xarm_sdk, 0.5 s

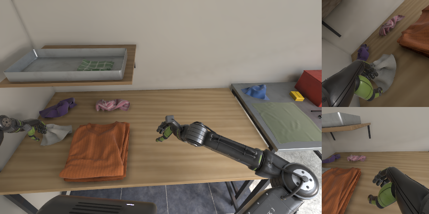R 480 -124 195, 11 63 -77, 99 -17 -1, 36, tips 15 22 125, 21 72 125, 4 72 125, -12 73 121, -27 75 109. L 611 494 71, 2 0 -100, -98 20 -2, 33, tips 15 -23 125, 21 -71 125, 4 -71 125, -12 -71 121, -28 -74 109. Base. Camera -16 -94 777, 76 -5 -65, -6 -100 1
right.set_servo_cartesian([480.2, -124.1, 195.3, -179.5, -40.0, 79.8])
right.set_gripper_position(315)
right.move_thumb(15.2, 21.5, 124.7)
right.move_index(21.1, 72.1, 125.5)
right.move_middle(4.2, 72.0, 125.3)
right.move_ring(-12.4, 72.8, 121.5)
right.move_little(-27.4, 74.7, 109.5)
left.set_servo_cartesian([611.4, 493.8, 70.6, -178.9, 0.1, -101.5])
left.set_gripper_position(289)
left.move_thumb(15.2, -23.1, 124.6)
left.move_index(21.0, -70.9, 125.1)
left.move_middle(4.2, -70.6, 125.4)
left.move_ring(-12.3, -71.1, 121.5)
left.move_little(-27.8, -73.5, 109.4)
base.move(0.0, 0.0, 0.0)

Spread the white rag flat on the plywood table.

right.set_servo_cartesian([480.1, -124.2, 195.3, -179.5, -40.1, 79.8])
right.set_gripper_position(313)
right.move_thumb(15.1, 21.4, 124.7)
right.move_index(21.2, 72.5, 125.5)
right.move_middle(4.2, 71.9, 125.4)
right.move_ring(-12.4, 73.1, 121.5)
right.move_little(-27.3, 74.6, 109.5)
left.set_servo_cartesian([627.0, 501.2, 23.5, -179.7, 0.6, -101.5])
left.set_gripper_position(285)
left.move_thumb(15.1, -23.1, 124.5)
left.move_index(21.0, -70.7, 125.1)
left.move_middle(4.2, -70.4, 125.4)
left.move_ring(-12.3, -70.9, 121.5)
left.move_little(-27.8, -72.8, 109.4)
base.move(-0.1, 0.0, 0.0)
